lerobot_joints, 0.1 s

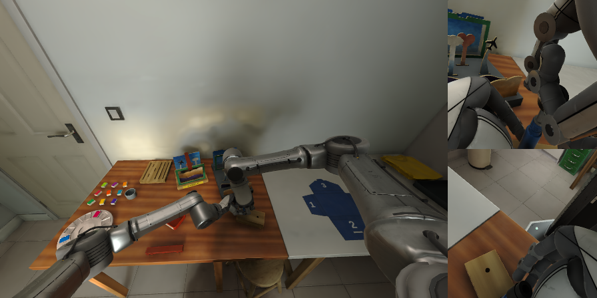R joints 69 49 -80 117 91 -93 -99, 518 -192 145, 34 -16 -93, -94 -9 -33, 35, tips 14 25 134, 26 76 135, 7 77 135, -11 43 71. L joints 45 22 -66 85 -143 24 -101, 522 -191 73, -20 -76 -62, -97 26 0, 3, tips 17 -38 133, 17 -65 134, 7 -48 68, -12 -47 60. Torso joints 792. Base. Camera 142 -18 726, 79 -16 -59, -19 -98 0
{"right_j1.pos": 68.7, "right_j2.pos": 49.0, "right_j3.pos": -79.6, "right_j4.pos": 116.9, "right_j5.pos": 91.0, "right_j6.pos": -93.2, "right_j7.pos": -98.6, "right_grip.pos": 34, "right_thumb_x.pos": 14.4, "right_thumb_y.pos": 25.0, "right_thumb_z.pos": 134.1, "right_index_x.pos": 26.0, "right_index_y.pos": 76.4, "right_index_z.pos": 135.1, "right_middle_x.pos": 6.9, "right_middle_y.pos": 76.6, "right_middle_z.pos": 135.0, "right_ring_x.pos": -11.0, "right_ring_y.pos": 43.1, "right_ring_z.pos": 71.3, "left_j1.pos": 45.0, "left_j2.pos": 21.8, "left_j3.pos": -66.5, "left_j4.pos": 85.3, "left_j5.pos": -142.8, "left_j6.pos": 24.0, "left_j7.pos": -101.0, "left_grip.pos": 3, "left_thumb_x.pos": 16.5, "left_thumb_y.pos": -37.5, "left_thumb_z.pos": 132.8, "left_index_x.pos": 17.0, "left_index_y.pos": -65.1, "left_index_z.pos": 134.0, "left_middle_x.pos": 6.9, "left_middle_y.pos": -48.3, "left_middle_z.pos": 67.9, "left_ring_x.pos": -11.6, "left_ring_y.pos": -46.9, "left_ring_z.pos": 60.2, "t1.pos": 792.1, "forward.pos": 0.0, "left.pos": 0.0, "turn_left.pos": 0.0}

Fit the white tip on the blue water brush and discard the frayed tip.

{"right_j1.pos": 68.9, "right_j2.pos": 49.2, "right_j3.pos": -80.5, "right_j4.pos": 119.4, "right_j5.pos": 87.6, "right_j6.pos": -93.3, "right_j7.pos": -95.0, "right_grip.pos": 34, "right_thumb_x.pos": 14.2, "right_thumb_y.pos": 24.6, "right_thumb_z.pos": 134.1, "right_index_x.pos": 26.0, "right_index_y.pos": 76.5, "right_index_z.pos": 135.0, "right_middle_x.pos": 6.8, "right_middle_y.pos": 76.6, "right_middle_z.pos": 134.9, "right_ring_x.pos": -11.0, "right_ring_y.pos": 43.1, "right_ring_z.pos": 71.4, "left_j1.pos": 45.0, "left_j2.pos": 21.8, "left_j3.pos": -66.4, "left_j4.pos": 85.3, "left_j5.pos": -142.9, "left_j6.pos": 24.0, "left_j7.pos": -101.0, "left_grip.pos": 0, "left_thumb_x.pos": 19.5, "left_thumb_y.pos": -74.5, "left_thumb_z.pos": 113.8, "left_index_x.pos": 24.0, "left_index_y.pos": -29.0, "left_index_z.pos": 113.9, "left_middle_x.pos": 6.8, "left_middle_y.pos": -48.4, "left_middle_z.pos": 67.8, "left_ring_x.pos": -11.6, "left_ring_y.pos": -47.0, "left_ring_z.pos": 60.2, "t1.pos": 792.1, "forward.pos": 0.1, "left.pos": 0.1, "turn_left.pos": 0.0}
